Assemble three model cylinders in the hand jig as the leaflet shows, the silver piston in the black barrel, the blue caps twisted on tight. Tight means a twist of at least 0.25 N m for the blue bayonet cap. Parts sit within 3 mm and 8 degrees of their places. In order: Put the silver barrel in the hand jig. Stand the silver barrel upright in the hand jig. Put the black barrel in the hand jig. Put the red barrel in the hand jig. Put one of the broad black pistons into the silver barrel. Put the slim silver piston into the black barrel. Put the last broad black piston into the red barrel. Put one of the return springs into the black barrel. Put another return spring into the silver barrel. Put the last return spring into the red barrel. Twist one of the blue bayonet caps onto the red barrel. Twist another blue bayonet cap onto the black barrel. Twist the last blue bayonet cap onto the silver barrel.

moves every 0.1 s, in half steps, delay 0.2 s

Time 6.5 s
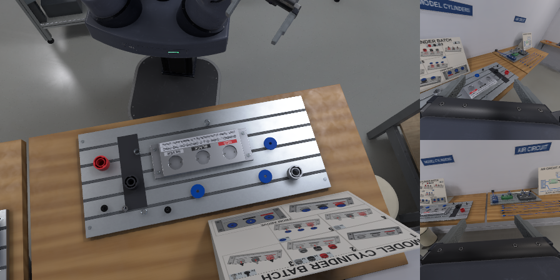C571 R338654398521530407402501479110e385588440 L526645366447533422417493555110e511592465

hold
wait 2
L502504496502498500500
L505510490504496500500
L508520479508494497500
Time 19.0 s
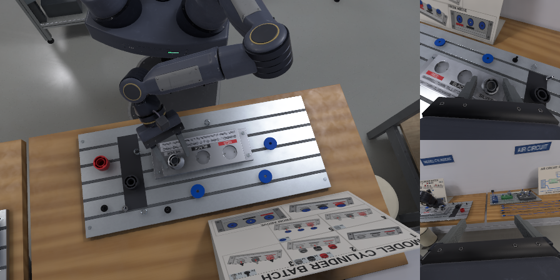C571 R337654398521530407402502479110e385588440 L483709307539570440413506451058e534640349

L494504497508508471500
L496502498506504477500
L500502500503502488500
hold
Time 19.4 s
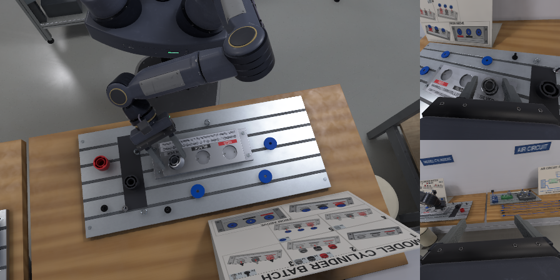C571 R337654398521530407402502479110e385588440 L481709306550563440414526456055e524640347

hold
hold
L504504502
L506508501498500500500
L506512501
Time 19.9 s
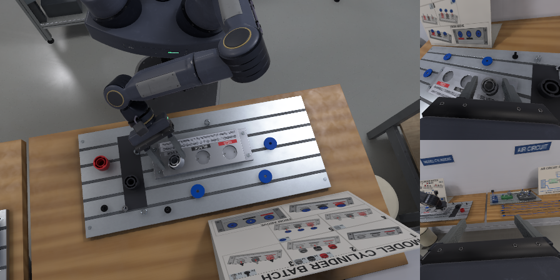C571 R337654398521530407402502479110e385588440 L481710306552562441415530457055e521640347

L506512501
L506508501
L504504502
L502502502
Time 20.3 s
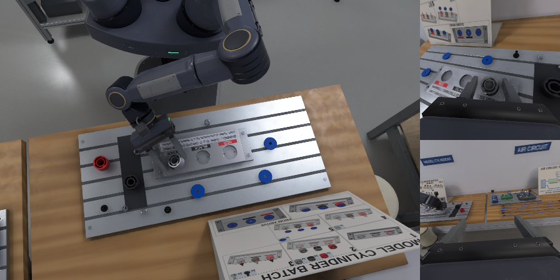C571 R337654398521530407402502479110e385588440 L482712306552561440415530457055e522641346

hold
hold
L502498502500500500460
L502498502500500500460
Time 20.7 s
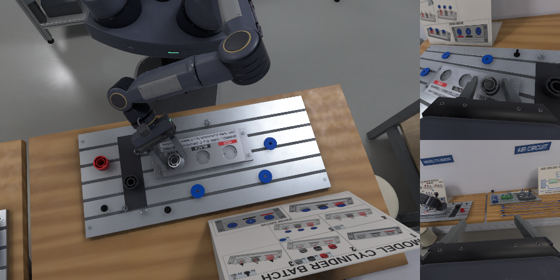C571 R337654398521530407402502479110e385588440 L482713306552561440415530457055e522642346

L502498502500500500460
hold
hold
L502498502498500500460
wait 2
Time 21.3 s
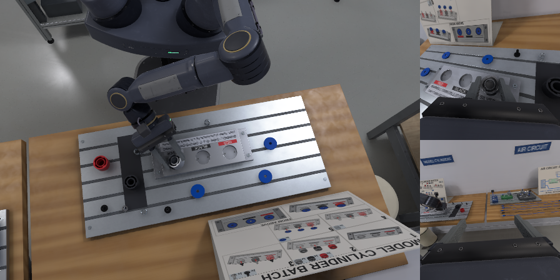C571 R337654398521530407402502479110e385588440 L482713306552561440415530457039e522642346

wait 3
L502494502501498510500
L502488502500496524500
L504488502501490536500e557496509
L504494500502486542500e565502510
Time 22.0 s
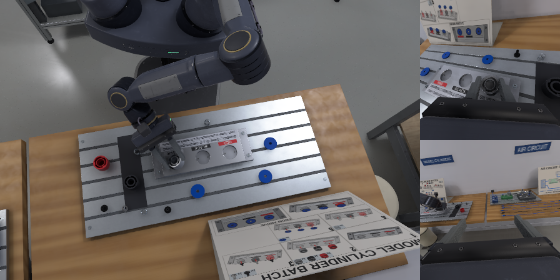C571 R337654398521530407402502479110e385588440 L482713306551562440414528456039e523641347

L504498500503486538500
L502498502504490528500
L502498502503496516500
hold
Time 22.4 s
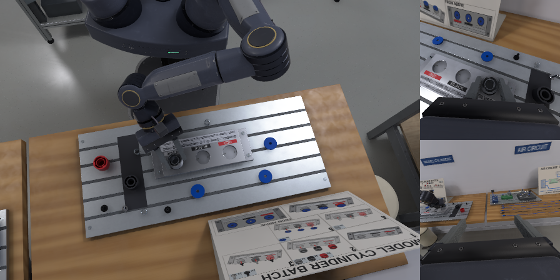C571 R337654398521530407402502479110e385588440 L483711306537575445414505449039e534641349

hold
hold
L500504502500506500500
L500508504500514500500
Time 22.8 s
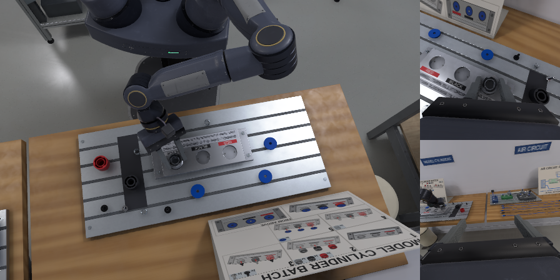C571 R337654398521530407402502479110e385588440 L483711306532578446415500448039e537641349

L502510504
L502510502
L502512500
L502514502
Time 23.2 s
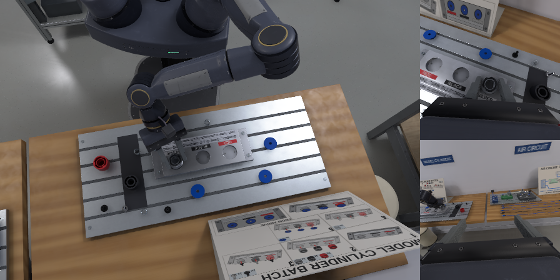C571 R337654398521530407402502479110e385588440 L483713306529578445412500453039e539641350

hold
L502502502
hold
hold
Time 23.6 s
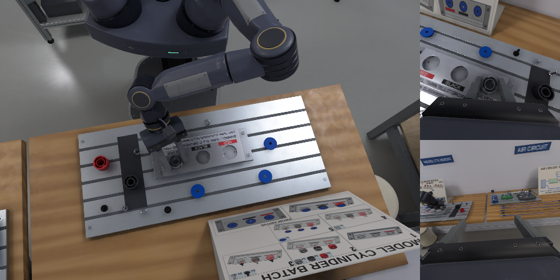C571 R337654398521530407402502479110e385588440 L483715306529578444412500453039e538643349

L502500502500500500517
L502498502
hold
hold
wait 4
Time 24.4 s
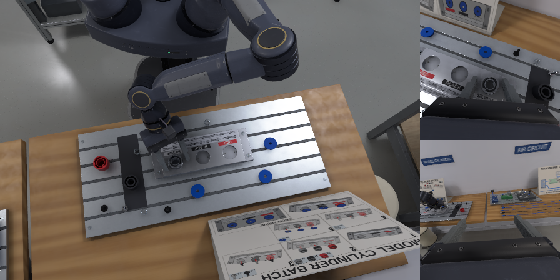C571 R337654398521530407402502479110e385588440 L483715306529578444412500453056e539643349

L500480500
L494464499498502498500
L469458489496510498500e484488499
L442466479496516498500e465498491
L417482469494522499500e442510483
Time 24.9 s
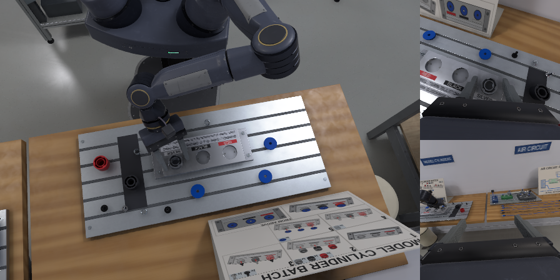C571 R337654398521530407402502479110e385588440 L483712306529578444412500453056e538640350

L405498464492526497500e436516481
L409508464492526497500e436522483
L419506467494524499500
L438504475494518501500
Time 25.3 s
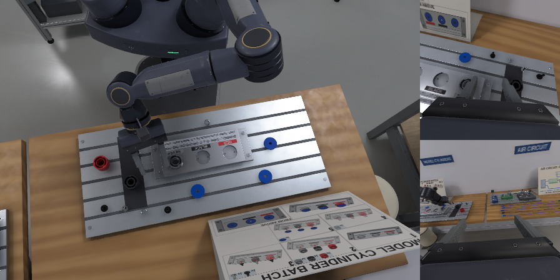C571 R337654398521530407402502479110e385588440 L466707300522575437406500467056e528642347

L454502484496514500500
L477500492
L494500499
hold
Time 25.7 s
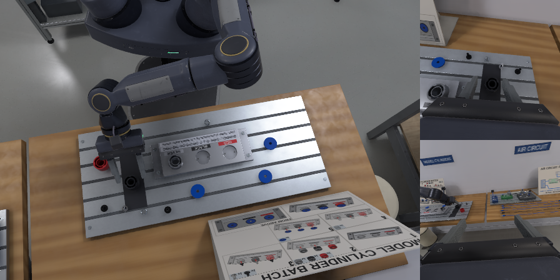C571 R337654398521530407402502479110e385588440 L452708294514572432402500480056e519645345

hold
L504512498498504500500
L505526494498506500500
L505532494500506500500
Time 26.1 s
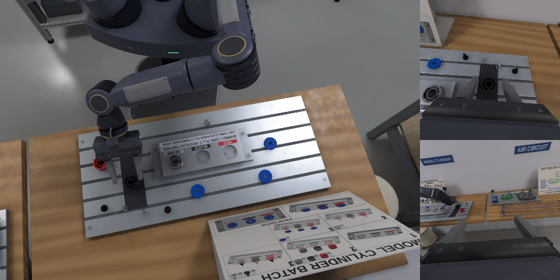C571 R337654398521530407402502479110e385588440 L451709294513572432402500482056e518645345

L502528498
L502522500
L502514502500500500460
L504504502500496500460
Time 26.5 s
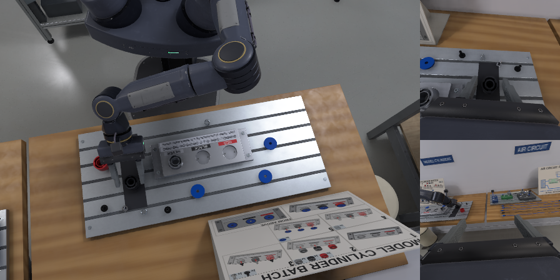C571 R337654398521530407402502479110e385588440 L451715292511572431401500485056e519648344

L502500502500494500460
L502498502500494500460
L502500502500498502460
hold
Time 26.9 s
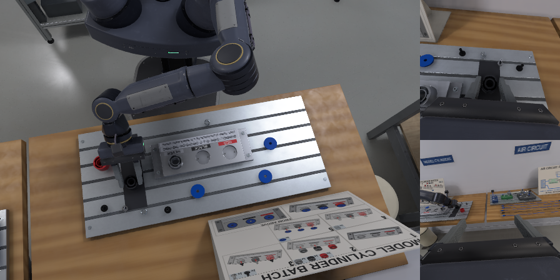C571 R337654398521530407402502479110e385588440 L452717292513572431402501482039e518649344

L502502502500500500500
hold
hold
hold
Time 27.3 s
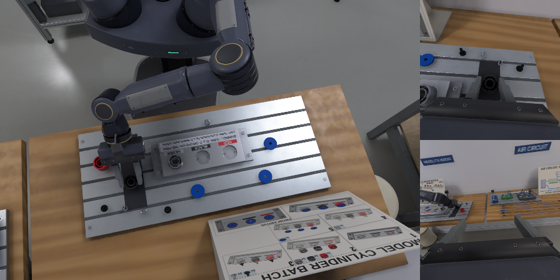C571 R337654398521530407402502479110e385588440 L452717292513572431402500482039e517649344

hold
L502482502
L504462504
L523442508498494500500
L546440518500486500500e533466511
L575458528500478500500e547472512
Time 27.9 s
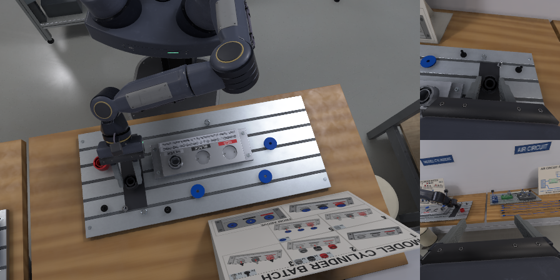C571 R337654398521530407402502479110e385588440 L452713292513572432402500482039e518647345

L602480537500470500500e557478513
L612496542500468500500
L612500542500468500500
L614500542500466500500
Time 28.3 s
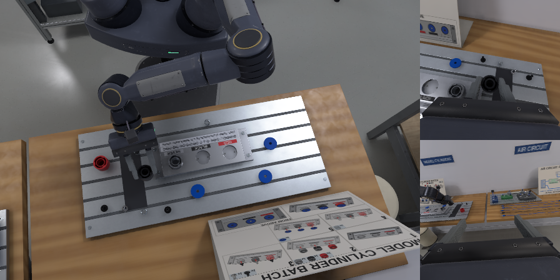C571 R337654398521530407402502479110e385588440 L463705297521571433405500470039e527641347

L612500540500466500500
L602504537502470500500e556492523
L589512534502474500500e548498520
L560522523500482500500e531508509
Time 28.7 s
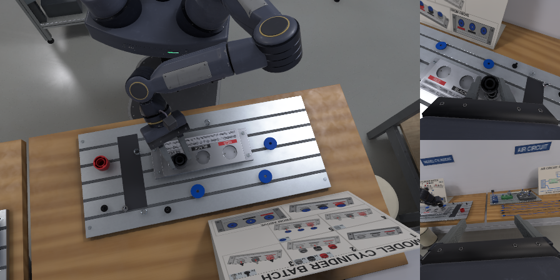C571 R337654398521530407402502479110e385588440 L489705306537571440415499447039e540636352

L531528511500490498500
L512520505
L504508504
hold
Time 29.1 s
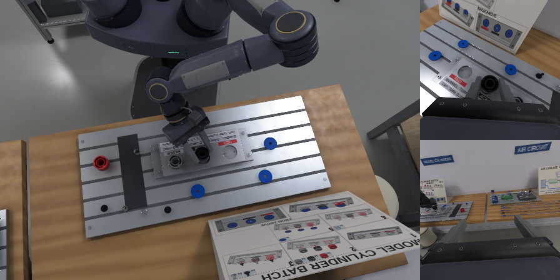C571 R337654398521530407402501479110e385588440 L502709311545572446423500436039e547638354

hold
L500504502
L500512502
L502514502
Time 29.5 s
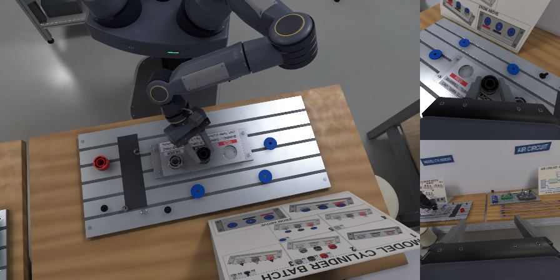C571 R337654398521530407402502479110e385588440 L502710311545572447424500435039e547638354

L502512502
L502512504
L502514504
hold
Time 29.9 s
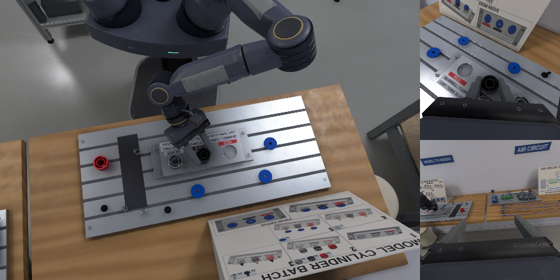C571 R337654398521530407402502479110e385588440 L502712311545572447424500435039e547640353

L502502502
hold
hold
L502500502500498502517
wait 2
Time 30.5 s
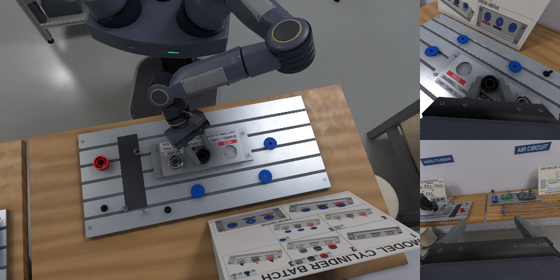C571 R337654398521530407402502479110e385588440 L502714311545571446423500436039e547641353

L502498502500500500500
hold
hold
hold
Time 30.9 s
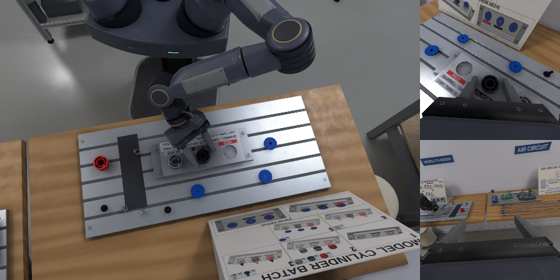C571 R337654398521530407402502479110e385588440 L502714311545572447424500435056e547641353

hold
L498482502
L492464503500504500500
L464458501500518500500
L436466500500530500500e482486498
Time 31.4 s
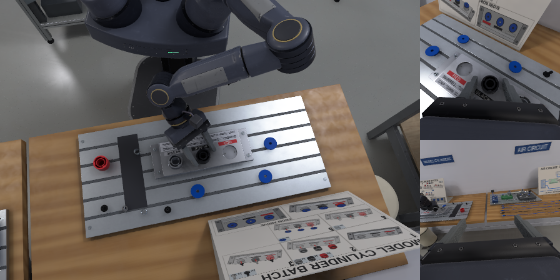C571 R337654398521530407402502479110e385588440 L502714311545572447424500435056e547640353

L405480496500542500500e467500487
L389496496500550500500e460510481
L385502494500552500500
L381504496500554500500
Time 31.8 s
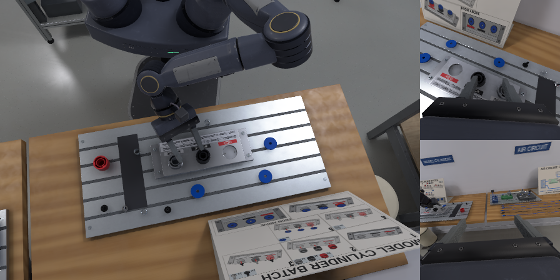C571 R337654398521530407402502479110e385588440 L493706311537572441415500447056e543637353

L381504496500556502500
L379504496500556502500e465518485
L383502494500554502500e465522485
L385504496500554500500e465522487
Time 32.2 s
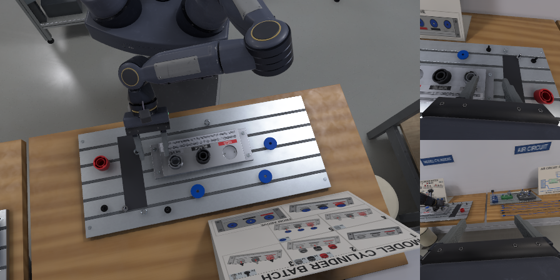C571 R337654398521530407402502479110e385588440 L468707310513572432402501483056e533639349

L395502497498550500500
L405502498500544502500
L427500496500534502500
L446500497500526502500
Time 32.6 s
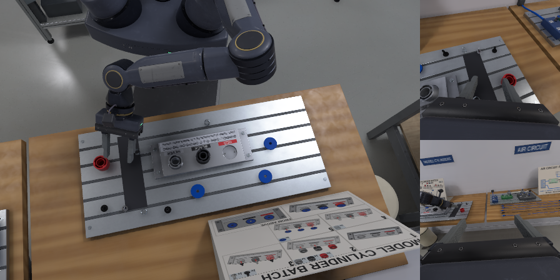C571 R337655398521530407402502479110e385588440 L441708308483572433403501526056e525643347

L474500500500514502500
hold
L502498502
hold
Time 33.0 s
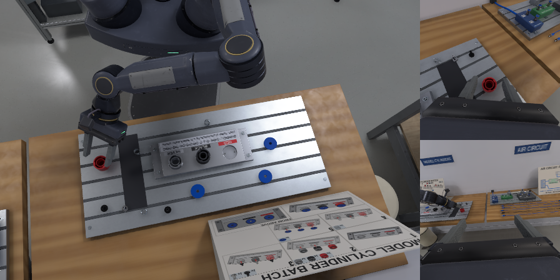C571 R337654398521530407402502479110e385588440 L428709307470572438410500543056e521645346

L502500500500498500500
L502508498500486500500
L502518496500476500500
L501528494500474500500
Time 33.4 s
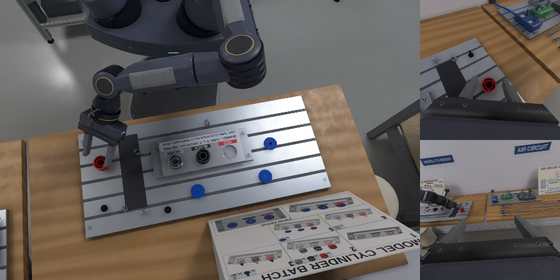C571 R337654398521530407402502479110e385588440 L428709307470572438410500543056e521645346

L504534496500476500500
L504528498498484500500
L502516502498494500460
L502506502500496500460
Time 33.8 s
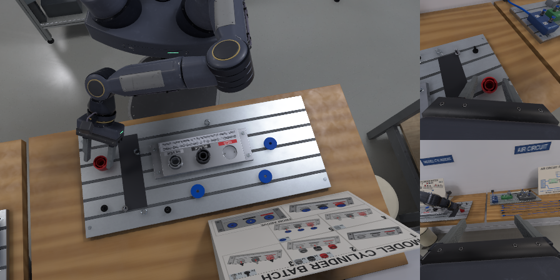C571 R337654398521530407402502479110e385588440 L429714306481572434404500527056e514648344

L502502502500494500460
L502500500500494500460
L502498500500498500461
L502500502
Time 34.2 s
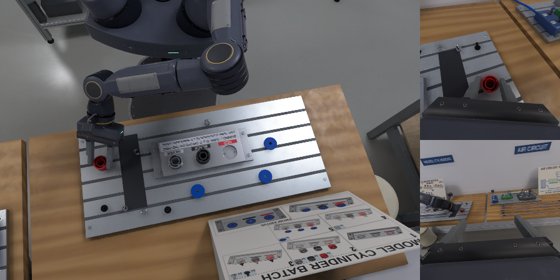C571 R337654398521530407402502479110e385588440 L429717306485572432403500523040e512650344

L502500502
hold
hold
L502482502e506498499
L506460501500498500500
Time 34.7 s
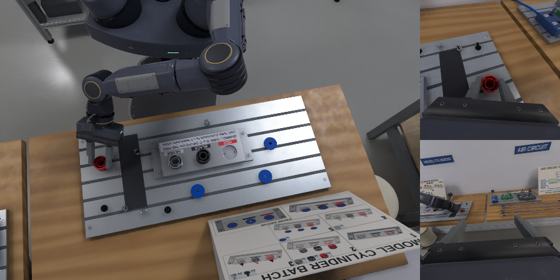C571 R337654398521530407402502479110e385588440 L429717306485572432402500522039e511650344

L526442504500492500500
L553438507500484500500
L587456509500474500500
L609482511500466500500
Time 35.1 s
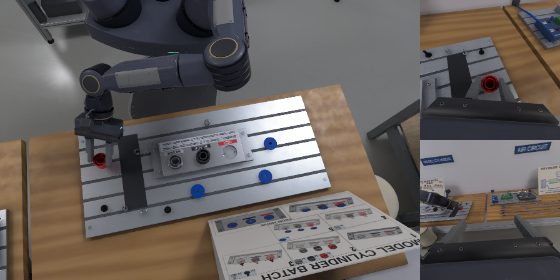C571 R337654398521530407402502479110e385588440 L432709306488572432402500518039e513646345

L622498514500464500500e561486511
L626500513500462500500e565488512
L621500512500462500500e562484517
L620500514500462500500e558486519
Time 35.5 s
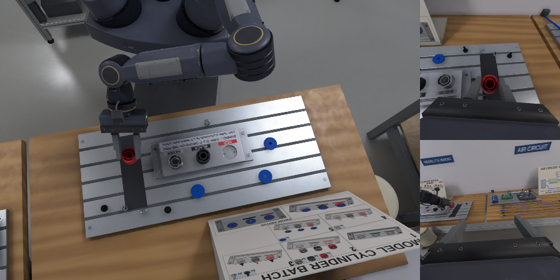C571 R337654398521530407402502479110e385588440 L451705308501572431400500498039e525640347

L622500514500462500500e558490521
L622500514500462500500
L626500513500462500500
L622500514500462498500
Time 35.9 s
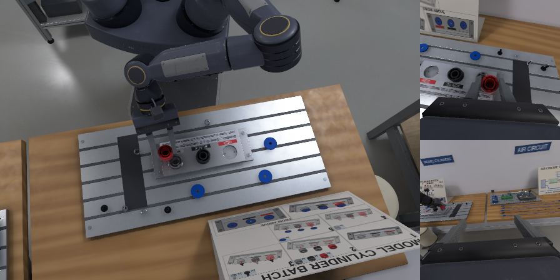C571 R337654398521530407402502479110e385588440 L476705311519572433404499472039e539637351

L620500514502462498500e559490533
L617500512500464500500
L609504513500466500500
L593508510500472500500
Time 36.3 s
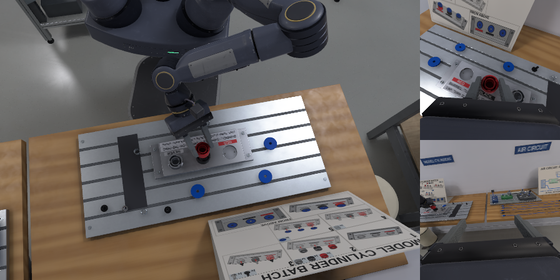C571 R337654398521530407402502479110e385588440 L505705313539572443417500444039e552633358

L561520507500480500500
L533528505500490500500
L512520503
L504506502
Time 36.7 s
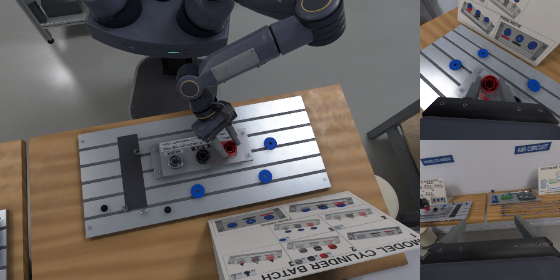C571 R337654398521530407402502479110e385588440 L521708315548572451429500430039e561632365

hold
hold
L500498502500498500500
L500500502
L500506502500500500500
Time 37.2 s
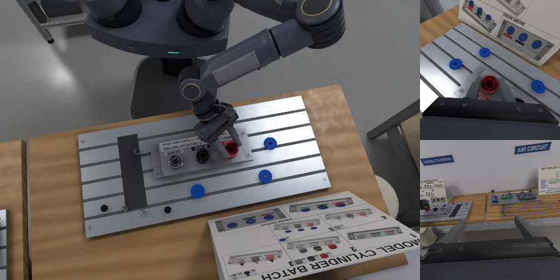C571 R337654398521530407402502479110e385588440 L522710315549572451429500430039e561634364

L500512502e503516494
L500512502
L500512502
L500512502
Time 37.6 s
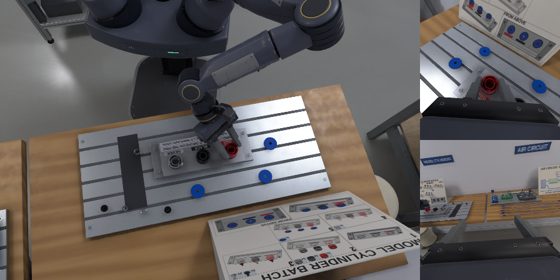C571 R337654398521530407402502479110e385588440 L522712315549572451429500429039e561635363

L500512502
hold
L502506502
hold
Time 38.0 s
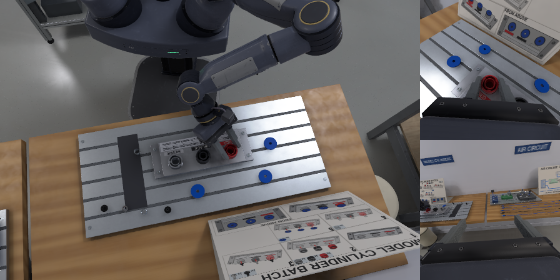C571 R337654398521530407402502479110e385588440 L522714315549572451429500429039e561637362

hold
L500506502500512500500
L500506502500526500500
L500506502502538502500
L500506500502548502500
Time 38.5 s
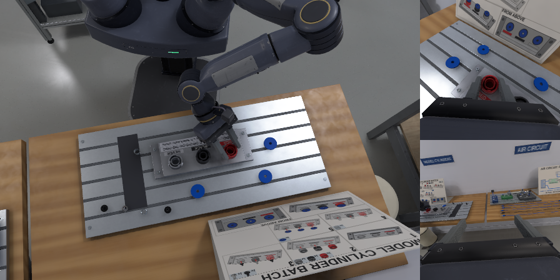C571 R337654398521530407402502479110e385588440 L522714315547571448426500433039e561637363

L500506500502554500500
L500506500502558500500e552484562
L500506500502558500500
L498506502502558500500
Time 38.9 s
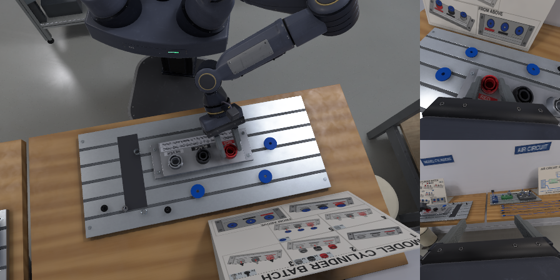C571 R337654398521530407402502479110e385588440 L521714315526571435407500463039e569632371

L498506502502554500500
L498506504502550500500
L500506504502544500500
L500506504502536500500
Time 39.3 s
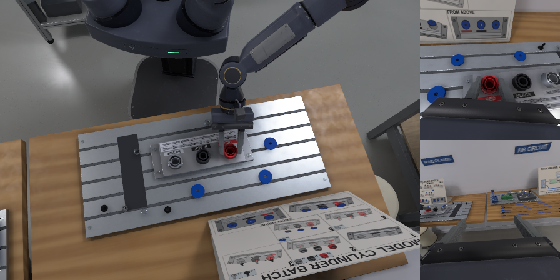C571 R337654398521530407402502479110e385588440 L521714314502571430400500497039e577628385

L500506502502526500500
L500506502502518500500
hold
hold
